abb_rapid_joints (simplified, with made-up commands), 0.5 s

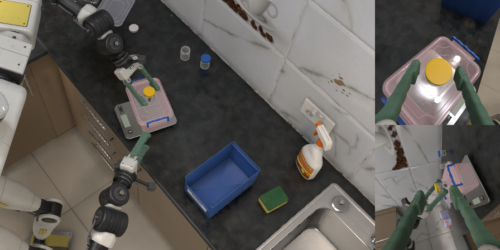R joints 74 14 -62 107 -31 -20 -33, 519 200 209, 24 94 -24, -6 -23 -97, 48. L joints 96 96 -80 131 -38 -10 -87, 502 436 150, 60 -30 -74, -44 -90 0, 68. Torso joints 456. Camera 662 -552 1646, 0 50 -86, 99 10 6
T_ROB_R: MoveAbsJ [74.4,14.5,-61.8,106.7,-30.7,-19.9,-33.0], v10, fine, tool0;
T_ROB_R: g_MoveTo 48.1;
T_ROB_L: MoveAbsJ [96.4,95.7,-79.8,130.7,-38.2,-9.8,-87.2], v10, fine, tool0;
T_ROB_L: g_MoveTo 68.4;
Set_torso [455.9];

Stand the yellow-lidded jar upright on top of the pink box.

T_ROB_L: MoveAbsJ [106.0,105.2,-75.4,136.1,-48.4,0.0,-83.1], v200, fine, tool0;
